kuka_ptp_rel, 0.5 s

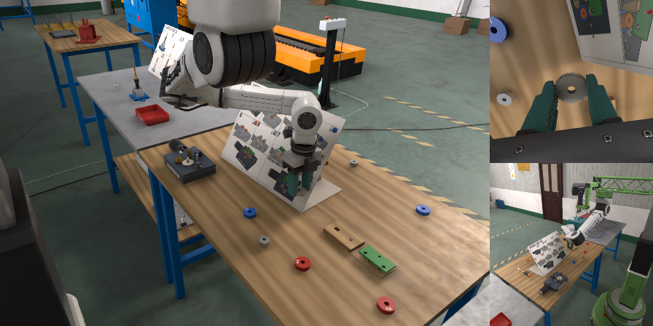R joints -89 65 114 122 -56 -85 51, 598 96 104, 0 0 -100, 100 -2 0, 38. Torso joints 596. Base. Camera 15 -512 695, 47 71 -52, 84 -55 0

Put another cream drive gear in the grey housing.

PTP_REL {A1 -15.70, A2 9.82, A3 4.39, A4 -2.62, A5 -5.63, A6 10.66, A7 18.96}
GRIP(0.0)
